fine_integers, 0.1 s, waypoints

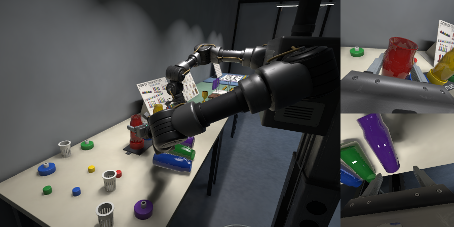R 464 -149 124, -38 3 -93, -8 -100 -1, 84. L 698 1 125, 89 -43 -14, -43 -90 1, 65. Base. Camera 219 799 537, 32 -88 -34, -93 -35 4
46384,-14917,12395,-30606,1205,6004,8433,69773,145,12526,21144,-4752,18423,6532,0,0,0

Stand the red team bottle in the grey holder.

46418,-14874,12370,-30631,1258,5969,8433,69774,143,12476,21186,-4845,18456,4800,-36,0,8
